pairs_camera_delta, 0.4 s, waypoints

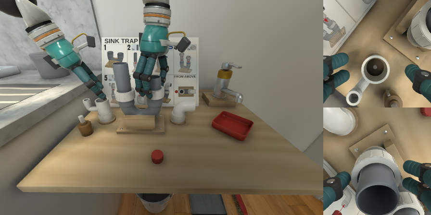R -22 -57 331, -8 86 51, -48 42 -77, 63, tips 0 -41 146, 12 39 147, -12 39 146. L -200 -54 364, 35 67 66, 57 41 -71, 68, tips 0 43 145, 12 -42 146, -12 -42 146. Base. Head 1 31. Camera 256, 0 -86 -51

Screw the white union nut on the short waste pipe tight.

R: position x=-1 y=+0 z=+0 rotation rx=+4.4 ry=-45.3 rz=-26.1 grip=+1 thumb thumb_x=+0 thumb_y=+0 thumb_z=+0 index index_x=+0 index_y=+0 index_z=+0 | L: position x=+0 y=+0 z=+0 grip=+1 index index_x=+0 index_y=+0 index_z=+0 | base forward=+0 left=+0 turn_left=+0.0 | head pan=-0.1 tilt=+0.0
